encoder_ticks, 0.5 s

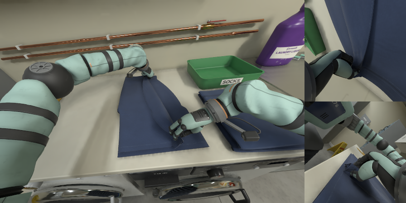R joints 87 56 -54 113 146 -63 -33, 423 9 28, -13 39 -91, -36 84 41, 1, tips 11 35 103, 17 48 105, 3 49 105. L joints 118 52 -98 63 104 -58 -40, 781 230 29, 58 57 -59, -28 81 51, 0, tips 12 -38 102, 18 -50 105, 3 -50 104. Torso joints 105. Base. Head 15 24. Camera 254 24 330, 70 24 -67, 24 -97 -8
3032,2686,1435,3331,3705,1331,1669,1,11,35,103,17,48,105,3,49,105,3394,2639,932,2763,3230,1385,1596,0,12,-38,102,18,-50,105,3,-50,104,105,0,0,2048,2218,2321

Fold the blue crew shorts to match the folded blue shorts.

3033,2690,1438,3330,3711,1327,1669,23,13,20,104,18,59,105,4,59,105,3396,2635,934,2757,3234,1380,1594,22,13,-20,105,18,-57,105,4,-57,105,105,0,0,2048,2218,2322
